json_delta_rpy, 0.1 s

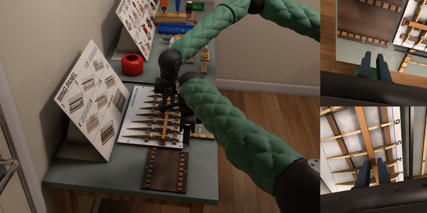R 833 33 45, 0 0 -100, -98 -21 0, 17. L 700 269 117, 0 0 -100, 21 -98 0, 14. Camera 535 1076 878, 24 -75 -61, -95 -32 2

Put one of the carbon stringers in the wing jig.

{"right": {"position": {"x": -16.4, "y": -2.9, "z": 8.4}}, "left": {"position": {"x": -0.1, "y": 0.1, "z": 0.0}}}
